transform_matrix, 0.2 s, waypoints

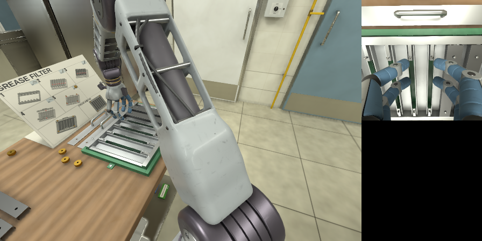R 896 -150 90, -1 -1 -100, 38 -92 0, 40, tips 19 -28 146, 18 28 146, -18 28 146, -18 -28 146. Base. Camera 277 126 535, 53 -58 -62, -74 -67 0
matrix: 0.924 0.383 -0.012 0.896 0.383 -0.924 -0.005 -0.150 -0.013 0.000 -1.000 0.090; gripper: 0.040; thumb: 0.019 -0.028 0.146; index: 0.018 0.028 0.146; middle: -0.018 0.028 0.146; ring: -0.018 -0.028 0.146
base: 0.000 0.000 0.000

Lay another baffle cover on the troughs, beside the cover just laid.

matrix: 0.922 0.387 -0.015 0.896 0.387 -0.922 -0.001 -0.083 -0.015 -0.005 -1.000 0.090; gripper: 0.041; index: 0.018 0.029 0.146; ring: -0.018 -0.029 0.146
